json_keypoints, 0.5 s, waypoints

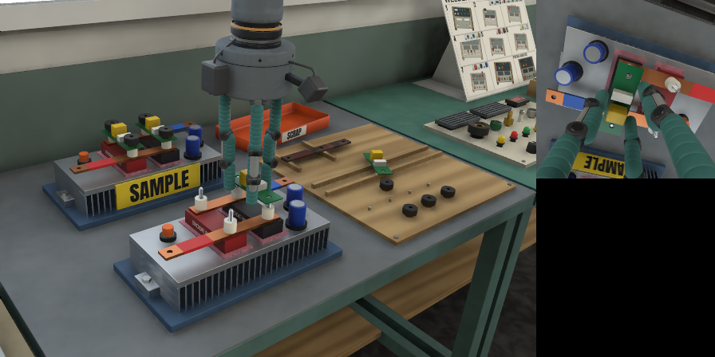R 386 -419 124, 0 1 -100, 50 86 1, 44. Camera 829 139 494, -58 -68 -45, -78 63 6
{"arm": {"points": [386.2, -420.0, 244.1, 370.5, -446.9, 123.9, 402.5, -391.8, 124.3]}}

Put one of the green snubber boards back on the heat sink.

{"arm": {"points": [386.3, -419.7, 229.2, 371.3, -445.2, 109.0, 401.8, -392.9, 109.4]}}
